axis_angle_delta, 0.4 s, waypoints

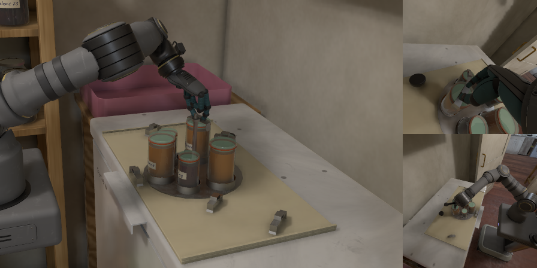R 535 126 129, 22 10 -97, 43 -90 0, 10, tips 14 25 105, 13 57 105, 6 37 53. Base. Camera 71 -927 562, 38 84 -39, 92 -39 5

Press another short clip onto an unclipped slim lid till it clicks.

position: -0.4 1.5 3.0; rotation: -0.07 0.12 0.99 12.5; gripper: 1.9; thumb: -0.1 -0.7 0.0; index: 0.0 0.4 0.0; middle: 0.0 -0.1 0.8
base: 0.0 -0.1 0.0
